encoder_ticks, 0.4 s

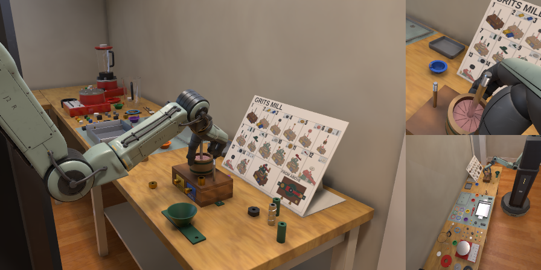R joints -90 17 99 22 -80 0, -41 581 901, -34 -7 -94, -18 98 0, 68, tips 20 13 148, 30 101 150, 8 100 150, -13 52 68. Torso joints 662. Base. Camera 815 49 1327, -80 50 -33, 53 85 0
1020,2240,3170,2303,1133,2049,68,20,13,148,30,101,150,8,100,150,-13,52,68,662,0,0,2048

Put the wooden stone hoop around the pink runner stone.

1019,2235,3162,2302,1148,2042,71,20,12,149,31,102,150,8,101,150,-13,52,68,662,0,0,2048
